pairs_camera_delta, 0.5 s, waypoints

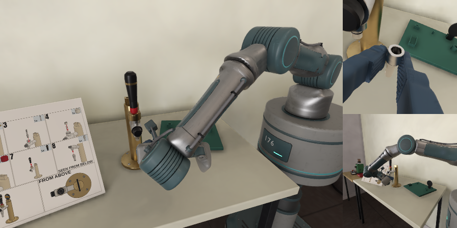R -40 97 645, -11 0 99, 99 -8 11, 20. Base. Camera 497, -2 -90 -43

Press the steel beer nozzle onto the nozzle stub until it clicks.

position x=-47 y=+22 z=-13 rotation rx=+0.7 ry=-3.3 rz=-1.0 grip=-11 | base forward=+0 left=+0 turn_left=+0.0
